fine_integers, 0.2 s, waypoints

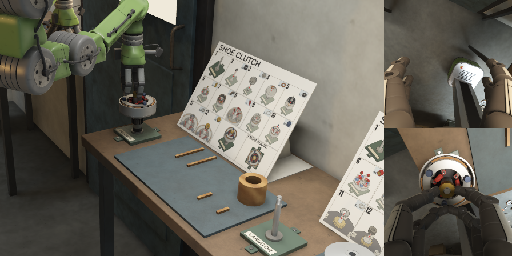R 481 50 146, -2 -2 -100, -31 -95 2, 20, tips 18 -19 146, 18 17 146, -18 5 141, -18 -5 141. L 441 439 168, 0 0 -100, 34 -94 0, 126, tips 18 74 147, 18 -74 147, -18 -74 147, -18 74 147. Base. Camera -273 -1279 762, 54 72 -43, 82 -57 5
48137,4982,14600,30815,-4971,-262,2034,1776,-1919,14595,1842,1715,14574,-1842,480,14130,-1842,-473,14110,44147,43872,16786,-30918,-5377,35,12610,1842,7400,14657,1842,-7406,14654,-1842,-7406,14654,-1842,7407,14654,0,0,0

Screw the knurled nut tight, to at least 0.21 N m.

49191,6030,14582,26321,-16879,-262,563,1864,2295,11784,1842,-3685,10070,-1842,-3523,10626,-1842,3539,10605,44161,43838,16785,-30917,-5376,42,12610,1842,7400,14657,1842,-7408,14654,-1842,-7408,14653,-1842,7408,14654,-15,-34,-3
